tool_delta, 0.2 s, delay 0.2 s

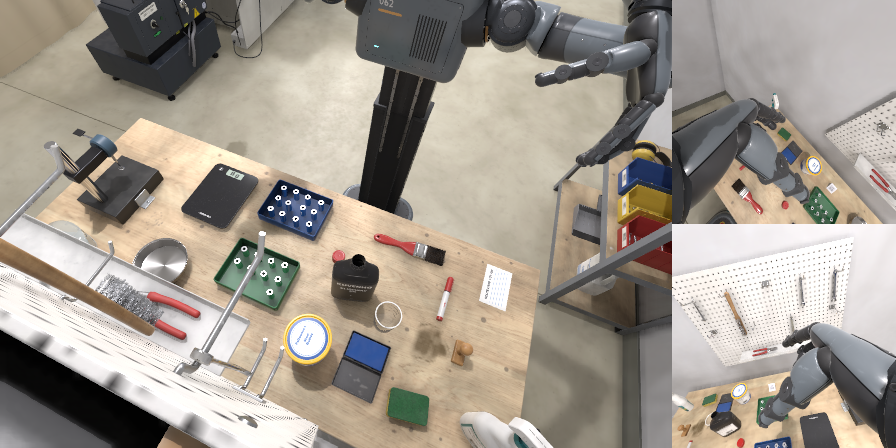R -247 261 662, 47 68 -56, -74 -4 -67, 71, tips 17 -13 122, 29 105 124, 6 45 79, -13 40 74. L 314 299 337, -77 60 -20, -50 -39 77, 96, tips 17 13 122, 29 -106 124, 6 -107 125, -18 -107 121. Camera 943, 3 87 50, 100 -4 0

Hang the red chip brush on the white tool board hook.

R503503510499499499491t500507501i499491501m500499496r500500492 L500500500
